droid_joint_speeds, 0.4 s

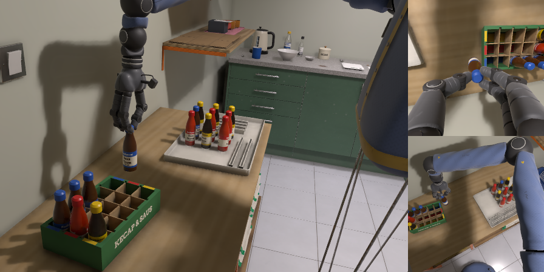R joints 97 24 -110 93 -68 6 78, 805 -50 240, 0 8 -100, 16 98 8, 13, tips 0 -19 176, 15 17 178, -15 17 177. Torso joints 921. Base. Camera 288 879 663, 26 -88 -39, -95 -31 7

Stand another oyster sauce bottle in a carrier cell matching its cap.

[-0.01, -0.38, 0.01, -0.28, 0.01, 0.08, -0.03, 1.00, 0.000, 0.000, 0.000, 0.000, 0.000, 0.000, 0.000, 0.000, 0.000, -0.001, 0.000, 0.000, 0.000]
